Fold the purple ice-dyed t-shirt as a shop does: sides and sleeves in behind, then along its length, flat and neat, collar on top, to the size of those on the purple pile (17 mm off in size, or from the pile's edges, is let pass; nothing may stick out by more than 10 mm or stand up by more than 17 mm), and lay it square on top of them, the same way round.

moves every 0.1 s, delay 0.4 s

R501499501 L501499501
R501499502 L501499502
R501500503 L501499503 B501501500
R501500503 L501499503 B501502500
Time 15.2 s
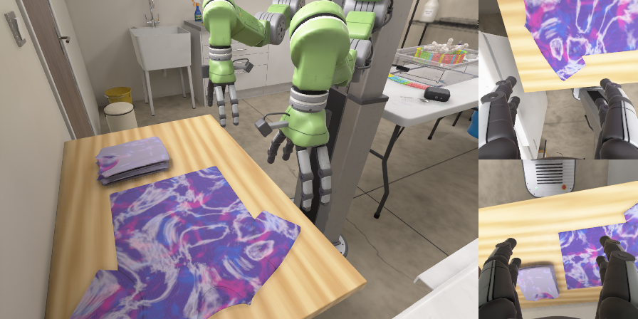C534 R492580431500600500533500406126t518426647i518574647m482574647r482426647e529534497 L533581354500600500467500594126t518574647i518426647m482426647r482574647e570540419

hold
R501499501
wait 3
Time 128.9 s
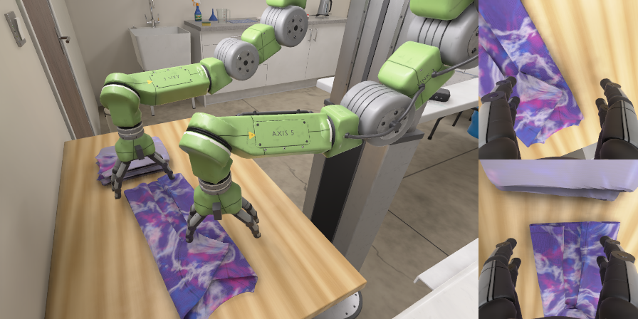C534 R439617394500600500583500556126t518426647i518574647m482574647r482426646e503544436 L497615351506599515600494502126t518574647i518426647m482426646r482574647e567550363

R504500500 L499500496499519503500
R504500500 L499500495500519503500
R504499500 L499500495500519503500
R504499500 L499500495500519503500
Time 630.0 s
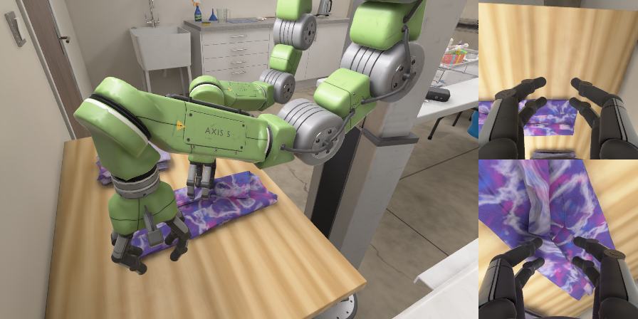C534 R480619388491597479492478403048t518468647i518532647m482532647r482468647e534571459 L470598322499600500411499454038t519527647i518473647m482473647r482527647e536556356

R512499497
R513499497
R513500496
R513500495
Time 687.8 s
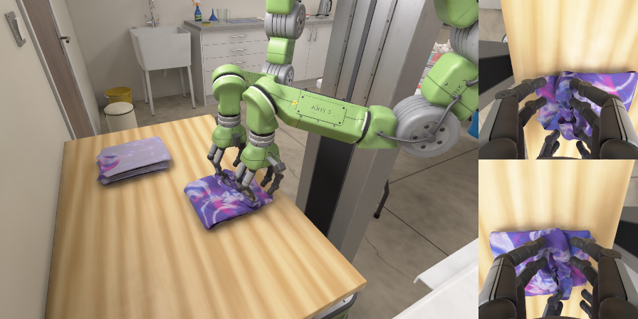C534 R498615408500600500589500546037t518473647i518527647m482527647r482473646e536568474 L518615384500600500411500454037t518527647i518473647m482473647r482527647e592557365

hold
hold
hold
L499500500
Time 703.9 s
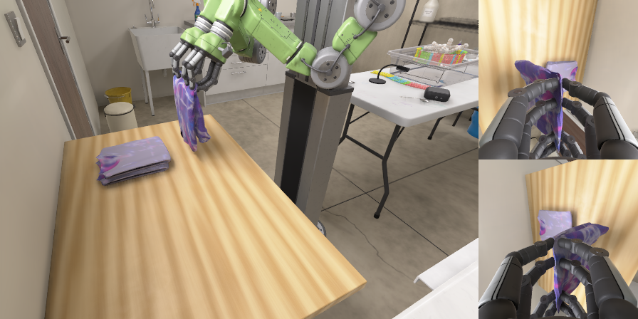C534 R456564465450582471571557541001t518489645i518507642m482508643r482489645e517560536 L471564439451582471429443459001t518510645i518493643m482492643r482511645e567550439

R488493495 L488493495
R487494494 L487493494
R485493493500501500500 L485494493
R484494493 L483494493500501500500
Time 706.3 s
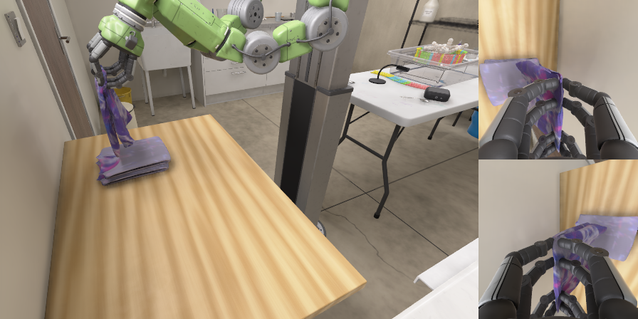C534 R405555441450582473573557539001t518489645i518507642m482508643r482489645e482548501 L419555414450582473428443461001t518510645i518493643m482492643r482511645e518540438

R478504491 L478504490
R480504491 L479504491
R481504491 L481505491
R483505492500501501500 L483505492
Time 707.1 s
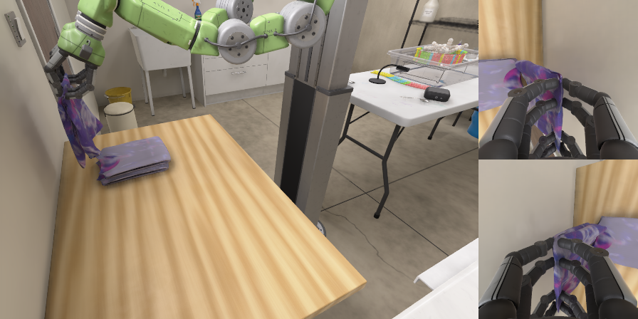C534 R384558431450582473573557538001t518489645i518507642m482508643r482489645e470539493 L398558404450582473427443462001t518510645i518493643m482492643r482511645e502532433

R491507496 L491506496500501500500
R492506496 L492507496
R494507497 L494506497
R495506498 L495506498
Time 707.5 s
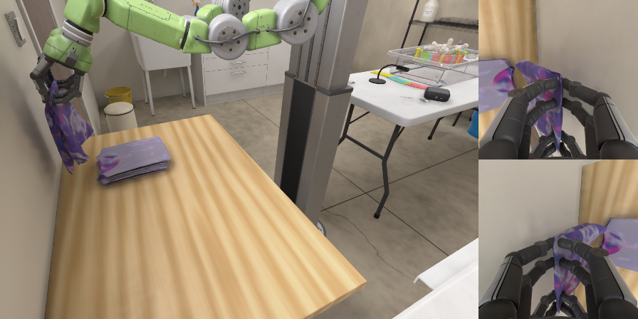C534 R377561428449582474573557538001t518489645i518507642m482508643r482489645e466536491 L391561401450582473427443462001t518510645i518493643m482492643r482511645e497529431

R496506499 L497506499
R497506500 L498507499
R499507500 L499507499
R500506500 L499505500
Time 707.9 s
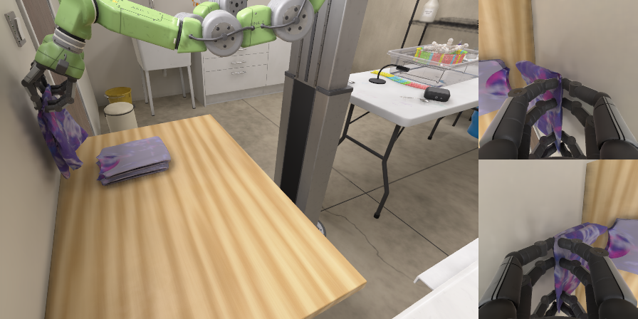C534 R373564426449582474573557538001t518489645i518507642m482508643r482489645e464534490 L387564399450582473427443462001t518510645i518493643m482492643r482511645e494527430

R501505500 L501505500
R501504500 L502505501
hold
L501500501
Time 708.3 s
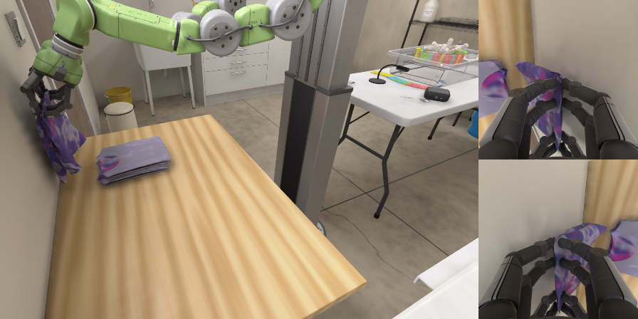C534 R372567426449582474573557538001t518489645i518507642m482508643r482489645e463534489 L386567399450582473427443462001t518510645i518493643m482492643r482511645e493527430

R501499501
hold
hold
hold
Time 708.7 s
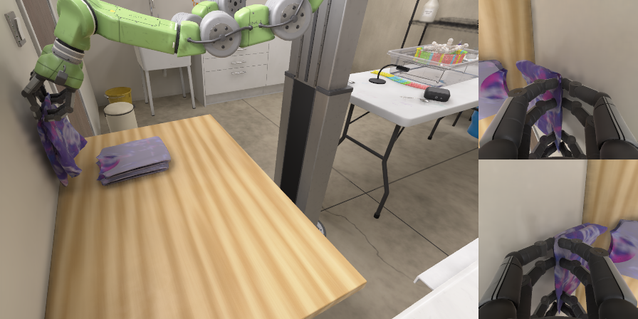C534 R371570426449582474573557538001t518489645i518507642m482508643r482489645e463534489 L386570399450582473427443462001t518510645i518493643m482492643r482511645e493528430

R502498500 L503499500
R503497500 L503498500
hold
hold
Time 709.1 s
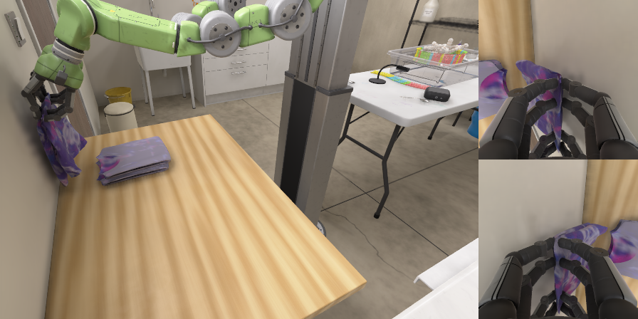C534 R371570426449582474573557538001t518489645i518507642m482508643r482489645e463534490 L385570399449582473427443462001t518510645i518493643m482492643r482511645e493528430

hold
hold
hold
hold
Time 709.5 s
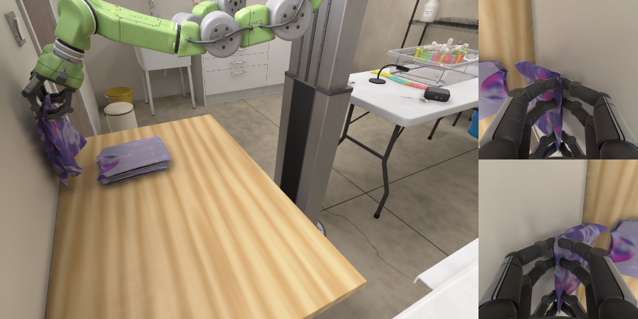C534 R372569425449582474573557538001t518489645i518507642m482508643r482489645e463534489 L386570399450582473427443462001t518510645i518493643m482492643r482511645e493528430

hold
hold
hold
hold
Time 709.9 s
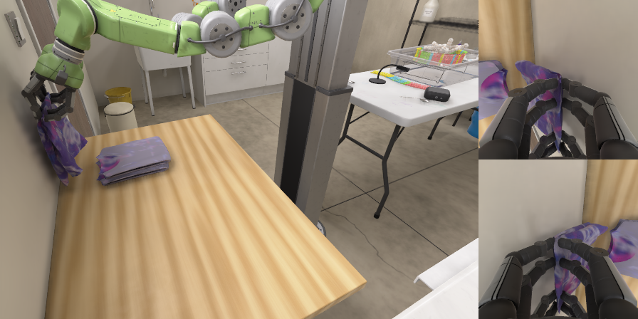C534 R372569425449582474573557538001t518489645i518507642m482508643r482489645e463534489 L386570399450582473427443462001t518510645i518493643m482492643r482511645e493528430

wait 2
R501502501 L501502500
R501504501 L501504500
R501506501 L502506500
R502507501 L502507501
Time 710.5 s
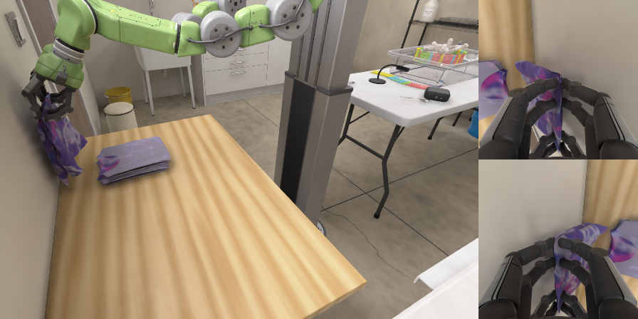C534 R372569425449582474573557538001t518489645i518507642m482508643r482489645e463534489 L386570399449582473427443462001t518510645i518493643m482492643r482511645e493528430

R503508502 L503509502
R503508502 L503508502
R504509503499501500500 L504509502
R505510503 L504509502500501500500
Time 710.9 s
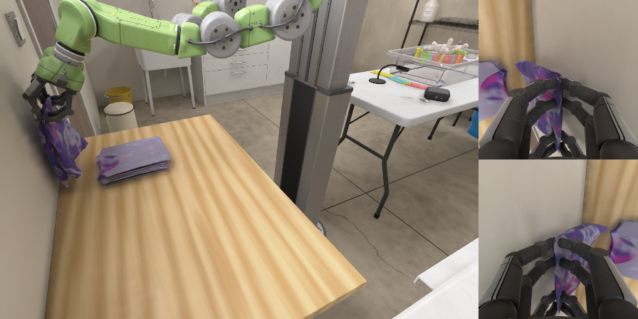C534 R372571426449582474573557538001t518489645i518507642m482508643r482489645e463535490 L386572399450582473427443462001t518510645i518493643m482492643r482511645e493528430

R506509504 L505510503
R506508504 L506509504500501501500
R508509504 L508509504
R509508504500500501500 L509507504
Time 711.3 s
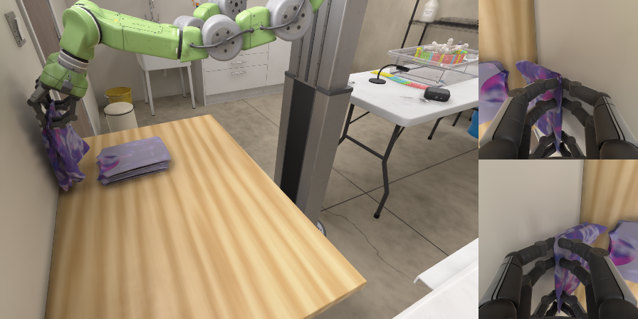C534 R373576426449582474573557537001t518489645i518507642m482508643r482489645e464537490 L386576399450582473427443463001t518510645i518493643m482492643r482511645e494530430

R510507505 L511507505499500501500
R511506506500500501500 L512506506
R512504507499500502500 L512505506499500501500
R513503507 L512503506499500502500
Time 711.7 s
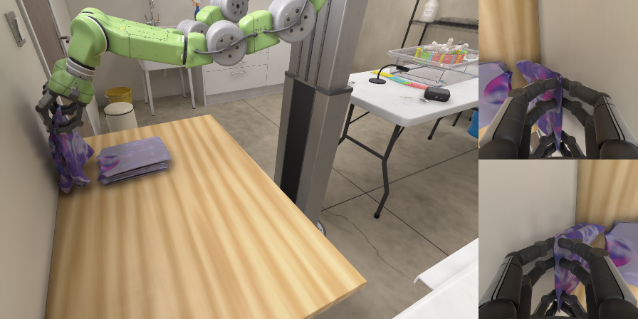C534 R375580428449582474573557536001t518489645i518507642m482508643r482489645e466540492 L389580400449582474427443463001t518510645i518493643m482492643r482511645e497533431

R513502506 L513502506
R513501506499500501500 L514501506
R513501507 L514501506500500501500
R513501507500500502500 L513500507499500502500
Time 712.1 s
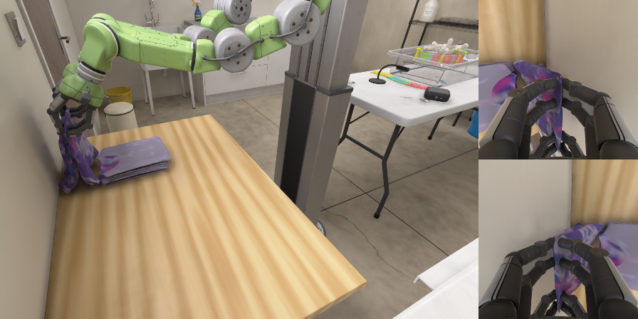C534 R379582430447581473572559536001t518489645i518507642m482507643r482489645e471544495 L393583403448581473427441464001t518510645i518493643m482492643r482511645e501538432

R513500506500500502500 L512500507
R513501506499500502500 L512500506499500501500
R512501506 L512501505500500502500
R511501506499500501500 L512501505
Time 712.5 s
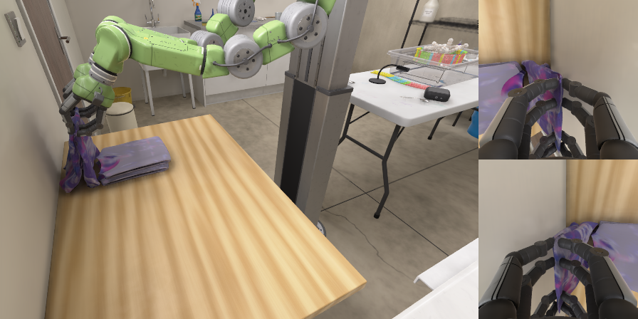C534 R384583433446580473571560535001t518489645i518507642m482507643r482489645e475549498 L398583405446580473429440464001t518510645i518493643m482492643r482511645e507542434

R511500505 L511501506499500501500
R511500505499500502500 L511501506499500501500
R510501505 L511500505499500502500
R510501505 L510500505
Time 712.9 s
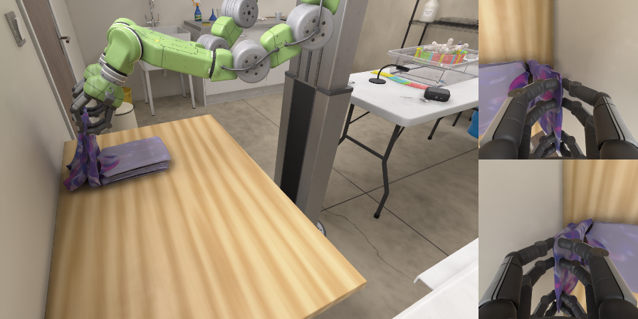C534 R389584435445578472570562535001t518489645i518507642m482507643r482489645e480553501 L403584408444578472430438465001t518510645i518493643m482492643r482511645e513546436

R509500505500500501500 L509501504499500501500
R508501504 L508501504
R507501504499500501500 L508502504499500501500
R507500503499500501500 L506501503
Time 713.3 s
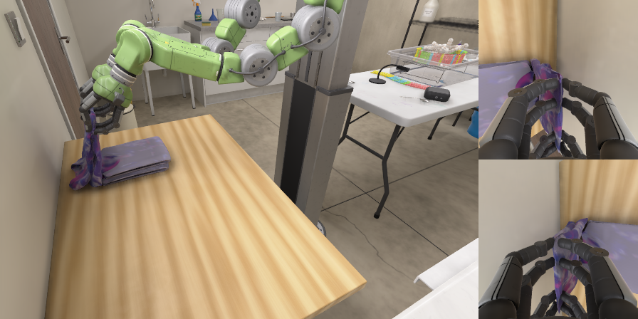C534 R393584437443577471569564534001t518489645i518507642m482507643r482489645e484555504 L407584410443577471431436466001t518510645i518493643m482492643r482511645e518548437

R505500502 L504500502500500501500
R502500501500500501500
hold
R501499500
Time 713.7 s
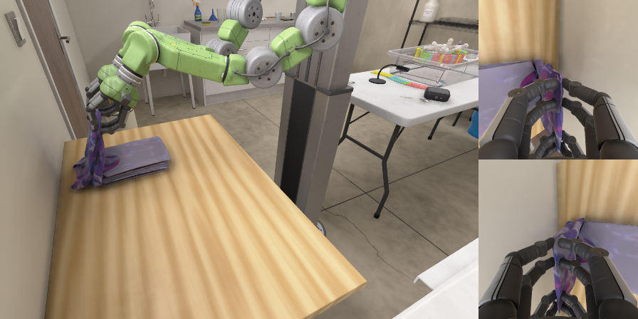C534 R396585439442576471568565534001t518489645i518507642m482507643r482489645e487557507 L410585412442576470432435466001t518510645i518493643m482492643r482511645e521550438

hold
hold
hold
hold
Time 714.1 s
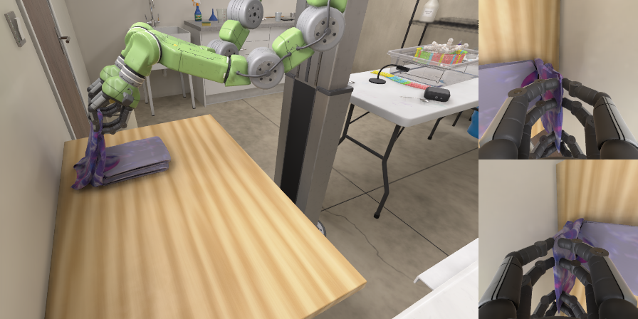C534 R396585439442576471568565534001t518489645i518507642m482507643r482489645e488558507 L410585412442576471432435466001t518510645i518493643m482492643r482511645e522551438

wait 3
R504500502 L504500501
R506501503 L507501503
R508502504499500501500 L509501504499500501500
R509501504 L509501504499499502500
R510502504499500502500 L509502504
R509502504 L509503505499500501500
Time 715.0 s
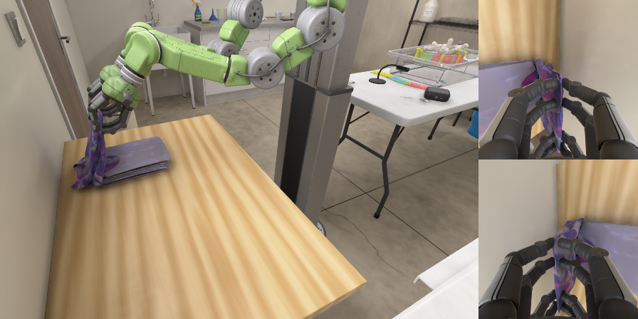C534 R397585439442576471568565534001t518489645i518507642m482507643r482489645e489558508 L410585412442576471432435466001t518510645i518493643m482492643r482511645e523551438

R510505505 L510504505499500501500
R510504505500499501500 L511505505499500502500
R511505505499499502500 L511504505
R511505505 L512505505500500502500
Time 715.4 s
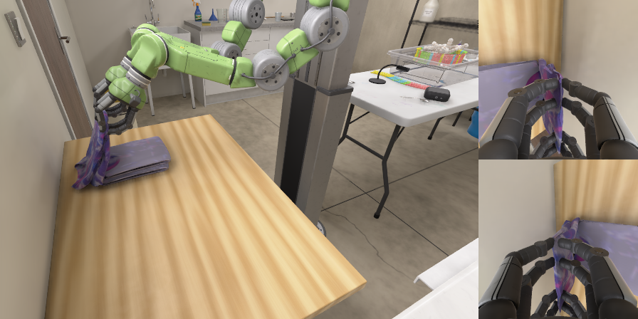C534 R400586440441574470567567533001t518489645i518507642m482507643r482489645e492559510 L413586413441575470433434466001t518510645i518493643m482492643r482511645e526552439

R512506506499500502500 L512506505499500502500
R512506505499500502500 L512507505499500502500
R512507505499500502500 L512507506499499502500
R511508505499500502500 L512508506499499502500
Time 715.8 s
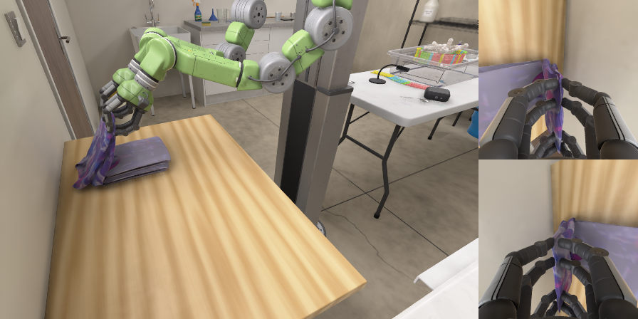C534 R403588442439573469565568533001t518489645i518507642m482507643r482489645e496561513 L417588415440573469435432467001t518510645i518493643m482492643r482511645e531554440

R511509506499500502500 L511508506499500502500
R511509506499499502500 L511509505499500502500r500465478
R511509505499499502500 L512509505499500502500
R511510505499500502500 L512510505499500502500
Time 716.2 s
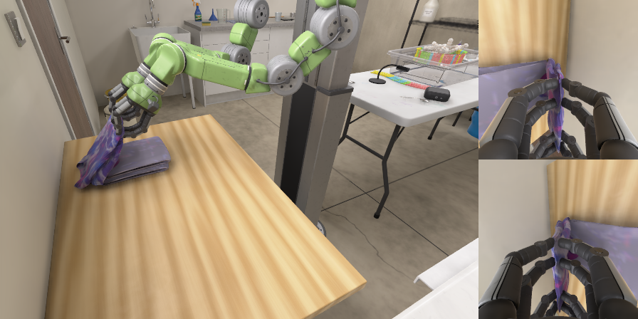C534 R408591444438571468564570532001t518489645i518507642m482507643r482489645e501563517 L422591417438571468436430467001t518510645i518493643m482492643r482511645e537556441

R511510505499500503500 L511511505499500502500
R511511506499500503500 L510510505499500502500
R511510505499500502500 L510510506499500502500
R510510505499500502500 L510510506499500503500
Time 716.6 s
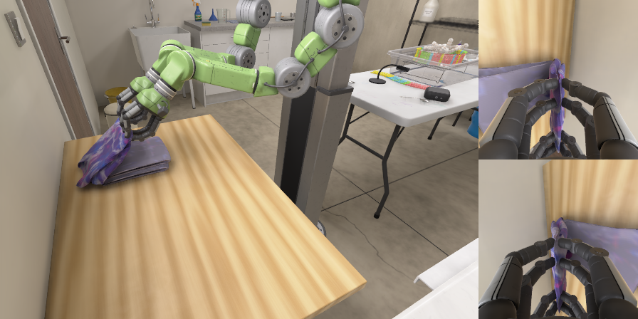C534 R412595446436569467562572532001t518489645i518506642m482507643r482489645e505565522 L426595420436569467438428468001t518510645i518493643m482492643r482511645e543558442

R510510505499500502500 L510511505
R510511505499500502500 L510510504499500502500
R510510504498500502500 L510510504499500502500
R509510505499500502500 L510510505499500502500
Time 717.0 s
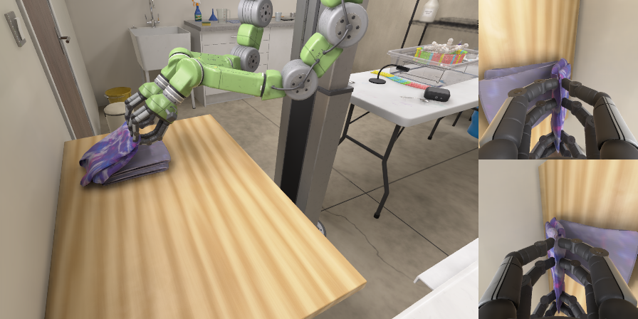C534 R416599448434567466559574531001t518489645i518506642m482507642r482489645e510566526 L430599422434567466440426469001t518510645i518493643m482492643r482511645e548560442

R509509505499500502500 L509510505499500502500
R509508504499500502500 L509509504499500502500
R509509504499500502500 L509508504499500502500
R509508504 L508507504
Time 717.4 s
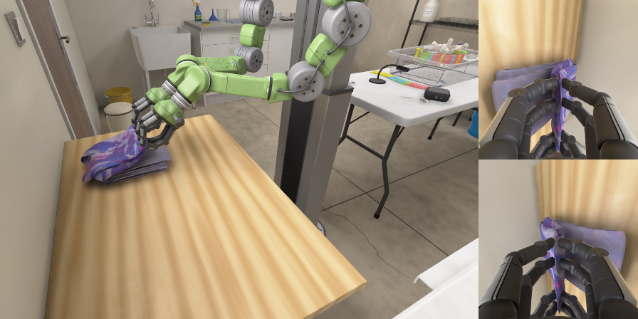C534 R420604450432564465557576529001t518489645i518506642m482507642r482489645e513566530 L434604423432565465443424470001t518510645i518493643m482493643r482511645e553561442

R508507505 L508507504499500501500
R508506504 L508507504
R508505504499500501500 L508505504
R508504504 L508504504
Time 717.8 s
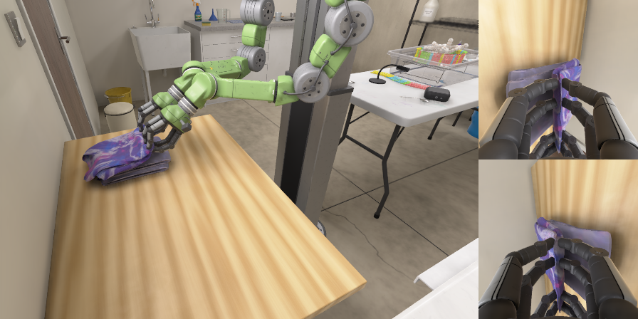C534 R423607452431562464555578528001t518489645i518506642m482507642r482489646e516567534 L437608425431563464445422471001t518510645i518493643m482493643r482511645e557562442

R507503504 L507503504
R506503503 L507503503
R504501502
hold
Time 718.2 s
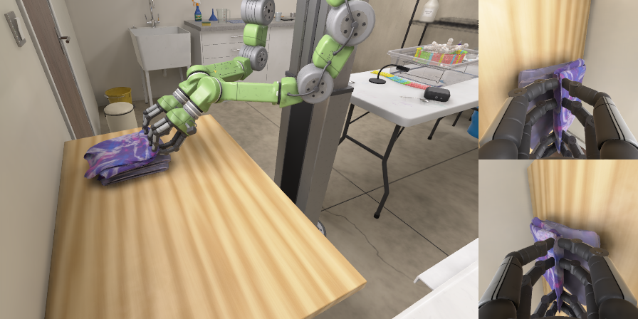C534 R426610453430562464555579528001t518489645i518506642m482507642r482489646e518567536 L440611427430562463445421472001t518510645i518493643m482493643r482511645e560562441

hold
hold
hold
hold
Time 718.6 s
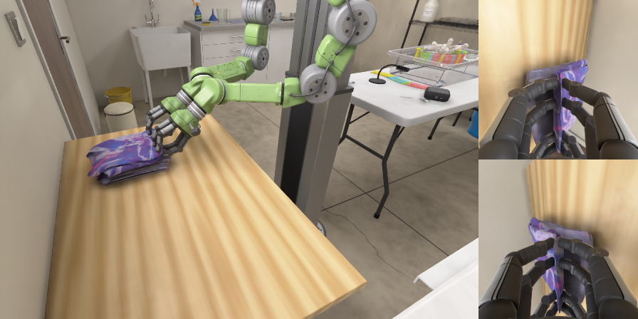C534 R428612455430561464555579528001t518489645i518506642m482507642r482489646e520566538 L442612428430562463445421472001t518510645i518493643m482493643r482511645e562562441

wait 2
R502500501 L501500501
R503500501 L502500502
R504501502 L504501502
R505501502 L505501502
R505501502 L505501502
R505501502 L505501502
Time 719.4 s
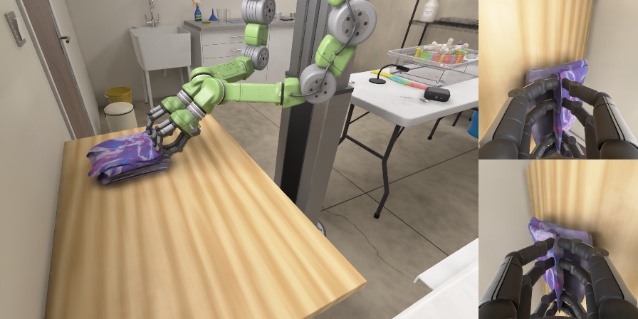C534 R428612455430561464555579528001t518489645i518506642m482507642r482489646e520566538 L442612428430562463445421472001t518510645i518493643m482493643r482511645e562562441

R505502502 L505502502
R505502502 L505503502
R504502502 L504502502
R503501502 L503501502
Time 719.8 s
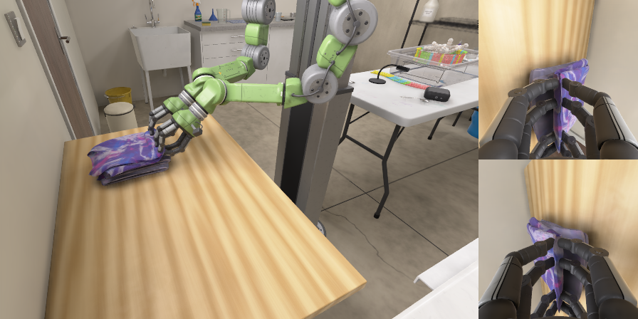C534 R430612455430561464555579528001t518489645i518506642m482507642r482489646e520566539 L444613429430562463445421472001t518510645i518493643m482493643r482511645e563562441

L502500501
R501500501
hold
hold
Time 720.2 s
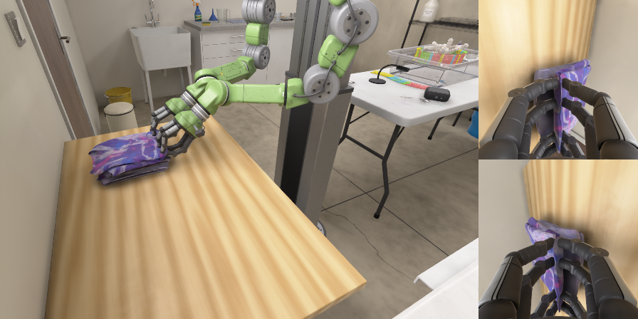C534 R431614456430561464555579528001t518489645i518506642m482507642r482489646e521566540 L445614429430562463445421472001t518510645i518493643m482493643r482511645e564562441

hold
hold
R501500500
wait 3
L501500501
R502500501 L502500501
R503500502 L503500501
R503500502 L503500502
L503500502
R502500501
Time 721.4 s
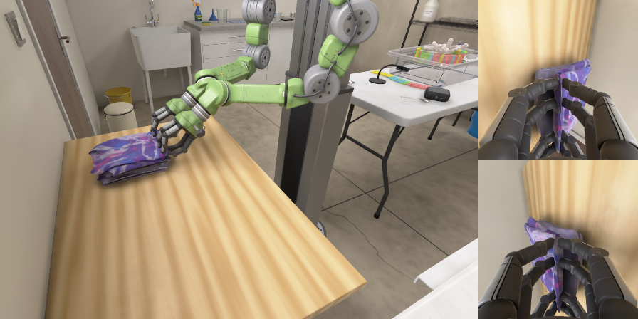C534 R432614456430561464555579528001t518489645i518506642m482507642r482489646e521566541 L446614430430562463445421472001t518510645i518493643m482493643r482511645e564562441

hold
hold
R501499500
hold
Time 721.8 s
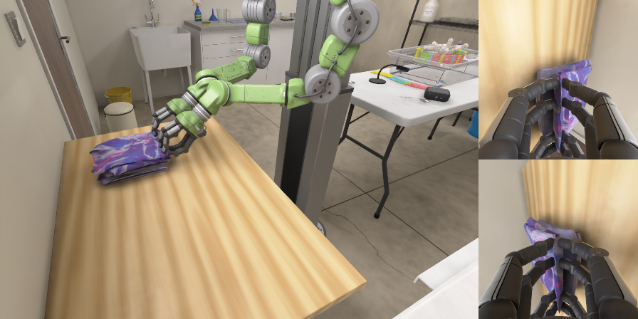C534 R432614457430561464555579528001t518489645i518506642m482507642r482489646e522566541 L446614430430562463445421472001t518510645i518493643m482493643r482511645e565562440

R501499500501500500500i500472483m500472483 Lm500530482r500466478
Rt500517492i500480490m500479490r500527485 Lt500483491i500521488m500522488r500473485
R500498500500500500500t500504498i500497499m500496499r500509495 L500498500t500496498i500504499m500505499r500491496
R499497500t500493502i500511504m500510504r500494501 L499497499t500507501i500489503m500490503r500506500
R498496499i500512504m500511504r500494501 L499496499t500507502i500489504m500490503r500506501
R498496499t500488502i500517504m500517504r500488501 L499496499t500512502i500483503m500484503r500512501
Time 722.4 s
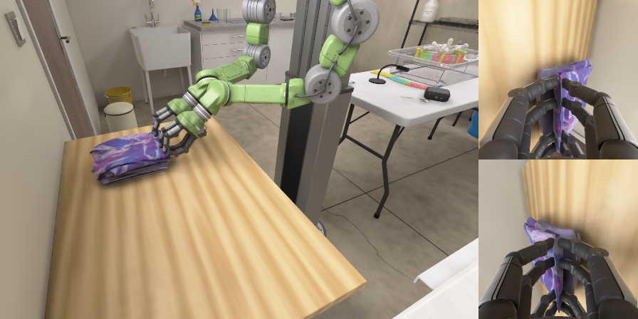C534 R433614457430561464555579528001t518489645i518506642m482507642r482489646e522566541 L447614430430562463445421472001t518510645i518493643m482493643r482511645e565562440

R498496499t500496501i500507502m500508502r500494501 L499496500t500505501i500493501m500492501r500506501
R499496500t500494500i500507500m500508500r500492500 L499497500t500507500i500492500m500492500r500508500
R501496500t500499500i500501500m500501500r500498500 L500497500t500501500i500499500m500499500r500502500
R503497501t500495500i500505500m500504500r500495500 L502496501t500505500i500495500m500496500r500505500
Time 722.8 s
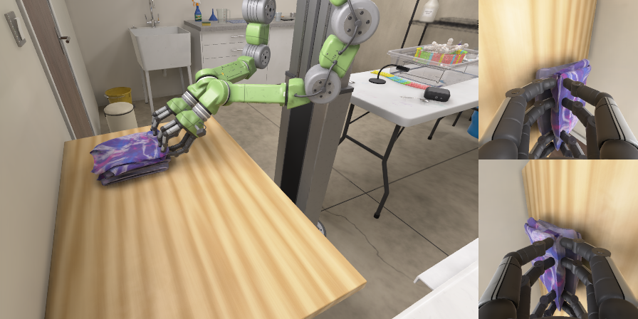C534 R432613457430562464555579528013t518484646i518513645m482513645r482486646e521566541 L446613430430562463445421472013t518515646i518487645m482486645r482515645e565562441

R505497502t500498500i500502500m500501500r500498500 L505496502t500502500i500498500m500498500r500502500
R507498504500500499500t500496500i500504500m500503500r500496500 L507498504501500499500t500504500i500496500m500496500r500504500
R509499504501500498500 L509499504501500498500i500498500r500502500
R510499505502500496500 L510499505502500496500
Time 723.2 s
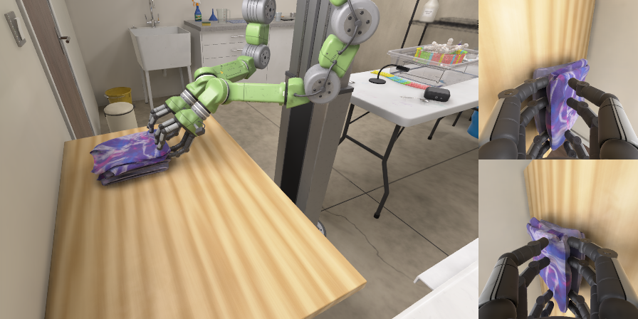C534 R431612456430562464555579528029t518477647i518523647m482523647r482477647e521566541 L446612430430562463445421472030t518523647i518477647m482477646r482523646e564562441

R510498505503500494500 L510498505503500495500
R509497505504500493500 L509498504503500493500
R508496504504500492500 L509497504504500491500e498500501
R508495504505500490500 L507495504505500490500e494501502
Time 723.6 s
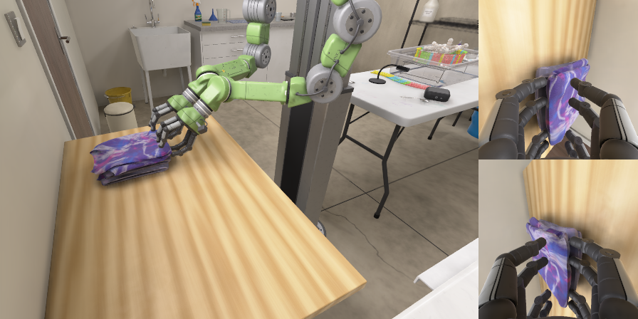C534 R434611458431563464556578528036t518474647i518526647m482526647r482474647e522566542 L448611431431563464444422471037t518527647i518474647m482474647r482526646e566561440

R506494503505500490500 L506493504505500490500
R504492502505500489500 L504492503505500489500
R502492501506500489500 L503491501506500489500
R500490500506500489500 L500490500506500489500
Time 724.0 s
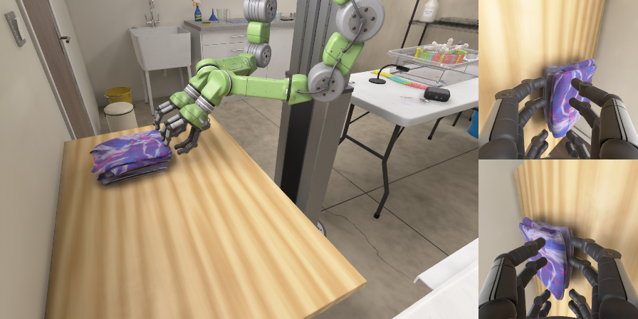C534 R438611460437571468563571532038t518473647i518527647m482527647r482473647e522565542 L452611433438571467437429468038t518527647i518473647m482473647r482527646e567561440

R499491499506500489500 L498491499505500489500
R498492499505500490500 L497492498505500490500
R497492498504500491500 L497493498504500491500
L498495499503500494500
